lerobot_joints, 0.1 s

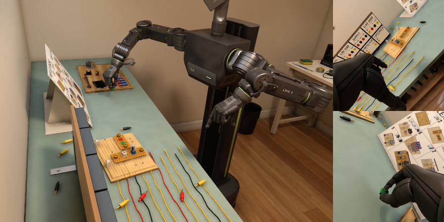R joints 81 88 -94 126 65 -47 29, 438 -324 65, -1 -1 -100, 96 30 -1, 3, tips 14 28 104, 15 49 105, 6 37 53, -9 36 47, -18 35 43. L joints 127 105 -110 130 92 -71 3, 379 360 182, 0 0 -100, -91 42 0, 60, tips 13 11 103, 13 -88 104, 5 -36 62, -9 -33 56, -18 -33 51. Torso joints 646. Base. Camera 1073 869 679, -57 -66 -48, -78 62 8
{"right_j1.pos": 81.5, "right_j2.pos": 88.4, "right_j3.pos": -94.2, "right_j4.pos": 125.7, "right_j5.pos": 65.1, "right_j6.pos": -46.7, "right_j7.pos": 28.8, "right_grip.pos": 4, "right_thumb_x.pos": 14.2, "right_thumb_y.pos": 27.8, "right_thumb_z.pos": 103.9, "right_index_x.pos": 14.5, "right_index_y.pos": 49.3, "right_index_z.pos": 105.5, "right_middle_x.pos": 5.7, "right_middle_y.pos": 37.5, "right_middle_z.pos": 53.1, "right_ring_x.pos": -8.8, "right_ring_y.pos": 35.9, "right_ring_z.pos": 46.8, "right_little_x.pos": -18.2, "right_little_y.pos": 34.8, "right_little_z.pos": 42.5, "left_j1.pos": 127.2, "left_j2.pos": 104.6, "left_j3.pos": -110.4, "left_j4.pos": 129.8, "left_j5.pos": 91.8, "left_j6.pos": -70.7, "left_j7.pos": 2.5, "left_grip.pos": 75, "left_thumb_x.pos": 12.6, "left_thumb_y.pos": 10.7, "left_thumb_z.pos": 103.1, "left_index_x.pos": 12.8, "left_index_y.pos": -87.9, "left_index_z.pos": 104.2, "left_middle_x.pos": 5.4, "left_middle_y.pos": -36.3, "left_middle_z.pos": 62.2, "left_ring_x.pos": -8.6, "left_ring_y.pos": -33.4, "left_ring_z.pos": 55.7, "left_little_x.pos": -18.3, "left_little_y.pos": -32.9, "left_little_z.pos": 50.6, "t1.pos": 646.5, "forward.pos": 0.0, "left.pos": 0.0, "turn_left.pos": 0.0}

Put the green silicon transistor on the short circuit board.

{"right_j1.pos": 82.8, "right_j2.pos": 71.3, "right_j3.pos": -94.7, "right_j4.pos": 126.5, "right_j5.pos": 50.5, "right_j6.pos": -58.3, "right_j7.pos": 56.5, "right_grip.pos": 0, "right_thumb_x.pos": 15.7, "right_thumb_y.pos": 39.8, "right_thumb_z.pos": 99.9, "right_index_x.pos": 15.8, "right_index_y.pos": 36.8, "right_index_z.pos": 101.0, "right_middle_x.pos": 5.7, "right_middle_y.pos": 37.5, "right_middle_z.pos": 53.1, "right_ring_x.pos": -9.0, "right_ring_y.pos": 36.2, "right_ring_z.pos": 46.5, "right_little_x.pos": -17.9, "right_little_y.pos": 34.7, "right_little_z.pos": 42.5, "left_j1.pos": 127.3, "left_j2.pos": 104.6, "left_j3.pos": -110.4, "left_j4.pos": 129.7, "left_j5.pos": 91.9, "left_j6.pos": -70.7, "left_j7.pos": 2.4, "left_grip.pos": 75, "left_thumb_x.pos": 13.2, "left_thumb_y.pos": 10.0, "left_thumb_z.pos": 103.5, "left_index_x.pos": 12.8, "left_index_y.pos": -89.2, "left_index_z.pos": 103.7, "left_middle_x.pos": 5.4, "left_middle_y.pos": -36.1, "left_middle_z.pos": 62.7, "left_ring_x.pos": -8.3, "left_ring_y.pos": -33.4, "left_ring_z.pos": 56.0, "left_little_x.pos": -18.2, "left_little_y.pos": -32.9, "left_little_z.pos": 50.5, "t1.pos": 646.2, "forward.pos": 0.0, "left.pos": 0.1, "turn_left.pos": 0.0}
